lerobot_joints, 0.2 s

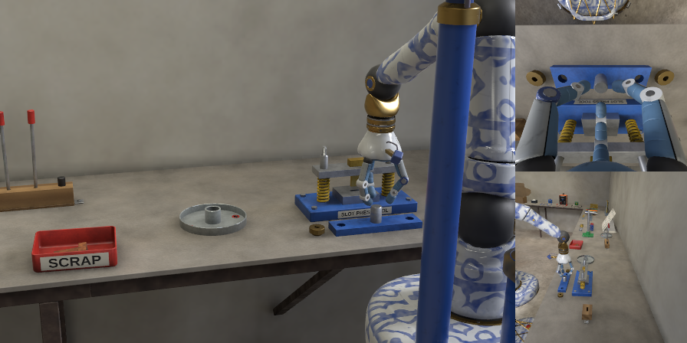R joints 40 9 51 120 -9 54 -43, 412 44 76, 0 0 -100, 52 86 0, 37, tips 0 -27 147, 23 14 146, -23 13 147. Torso joints 399. Base. Camera -1044 708 657, 92 -25 -32, -26 -97 0
{"j1.pos": 39.7, "j2.pos": 9.4, "j3.pos": 50.7, "j4.pos": 120.4, "j5.pos": -8.8, "j6.pos": 53.9, "j7.pos": -43.2, "grip.pos": 26, "thumb_x.pos": 0.0, "thumb_y.pos": -26.6, "thumb_z.pos": 146.6, "index_x.pos": 23.2, "index_y.pos": 13.7, "index_z.pos": 146.5, "middle_x.pos": -23.0, "middle_y.pos": 13.1, "middle_z.pos": 146.7, "t1.pos": 399.2, "forward.pos": 0.0, "left.pos": 0.0, "turn_left.pos": 0.0}

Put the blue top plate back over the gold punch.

{"j1.pos": 38.7, "j2.pos": 11.0, "j3.pos": 50.0, "j4.pos": 121.3, "j5.pos": -10.5, "j6.pos": 52.0, "j7.pos": -41.4, "grip.pos": 26, "thumb_x.pos": 0.0, "thumb_y.pos": -26.0, "thumb_z.pos": 146.2, "index_x.pos": 22.7, "index_y.pos": 13.3, "index_z.pos": 146.5, "middle_x.pos": -23.0, "middle_y.pos": 13.3, "middle_z.pos": 146.7, "t1.pos": 399.1, "forward.pos": -0.2, "left.pos": 0.0, "turn_left.pos": 0.0}
